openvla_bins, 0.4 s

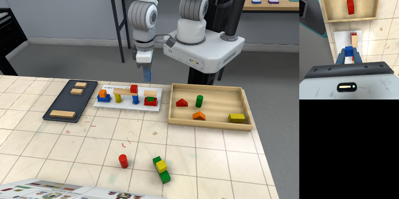R -8 -91 696, 5 70 71, -12 71 -69, 24. Base. Camera 566, -4 -71 -71

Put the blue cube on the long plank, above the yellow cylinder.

60 133 130 128 131 131 0 128 128 128
